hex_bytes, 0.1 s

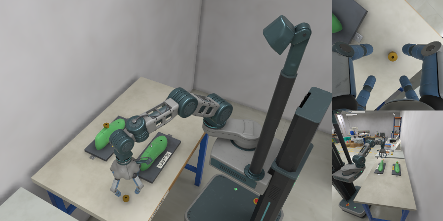R -139 1057 742, 1 100 1, -59 1 -81, 86, tips 0 -52 157, 53 0 157, 0 53 158, -52 0 158. Base. Camera 1149, 1 66 75, 100 -2 0

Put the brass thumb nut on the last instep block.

8098318907FE8027F0761800800800800800800800800800800800800800800800
